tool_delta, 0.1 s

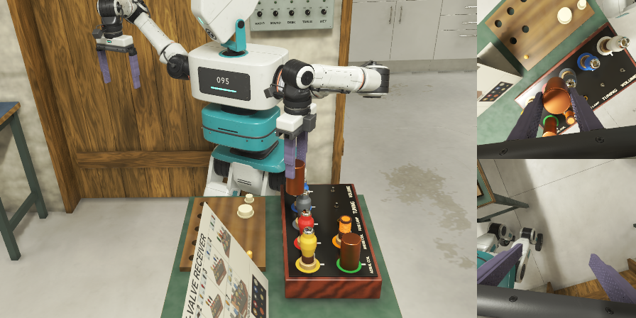R -443 579 1598, 0 100 0, -87 0 49, 128. L 120 644 1063, -1 100 0, 56 0 83, 49. Base. Camera 1724, -2 50 87, 100 5 0

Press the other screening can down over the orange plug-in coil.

R500500500500500500500 L449509485500499500490 B500500500
